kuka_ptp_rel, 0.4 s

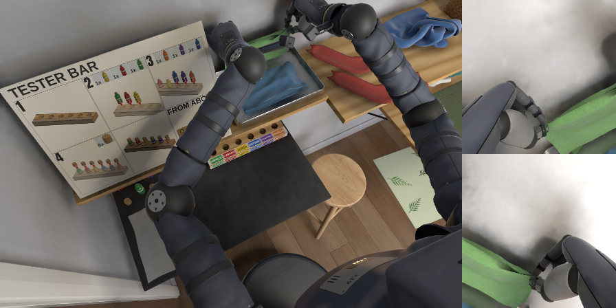R joints 67 36 -36 92 36 -75 34, 709 -236 504, 41 11 -91, 91 -3 41, 0, tips 16 38 124, 17 53 125, 7 45 63, -10 43 56, -22 42 51. L joints 86 7 -65 75 30 -72 62, 715 -54 504, 40 -17 -90, -91 3 -41, 0, tips 15 -38 124, 17 -52 124, 7 -45 63, -10 -43 56, -22 -42 51. Torso joints 820. Base. Camera 200 219 1085, 38 -20 -90, -47 -88 0

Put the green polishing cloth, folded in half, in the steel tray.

R: PTP_REL {A1 -3.03, A2 1.49, A3 0.42, A4 3.67, A5 -0.32, A6 -0.37, A7 1.83}
L: PTP_REL {A1 -1.95, A2 1.08, A3 -0.53, A4 3.63, A5 -1.15, A6 -1.53, A7 1.66}
